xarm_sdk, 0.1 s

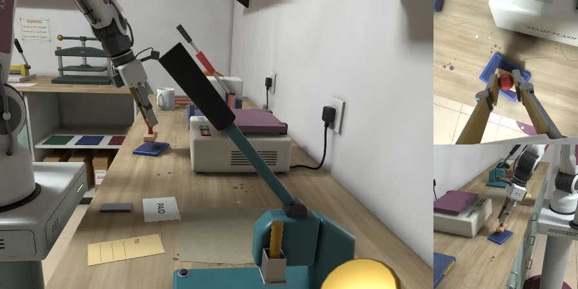R 299 351 104, 35 17 -92, 45 -89 1, 26. Camera 388 -672 345, 11 95 -30, 99 -10 4
arm.set_servo_cartesian([298.5, 350.9, 103.9, 179.7, -22.9, 26.9])
arm.set_gripper_position(151)

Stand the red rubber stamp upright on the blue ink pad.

arm.set_servo_cartesian([298.4, 359.0, 90.9, 180.1, -23.3, 27.2])
arm.set_gripper_position(109)
